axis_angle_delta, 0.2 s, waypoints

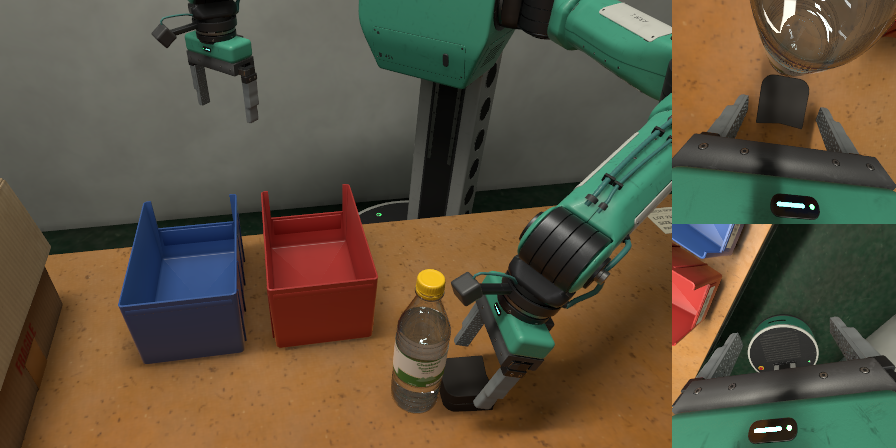R 616 -116 218, 0 0 -100, 0 -100 0, 110. L 742 437 51, 20 -24 -95, -76 -65 0, 86. Camera 1179 539 607, -63 -47 -61, -59 81 -1

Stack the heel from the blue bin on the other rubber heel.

right position: 0.0 0.0 0.0; rotation: 0.52 -0.85 -0.04 0.1
left position: -1.9 0.5 3.8
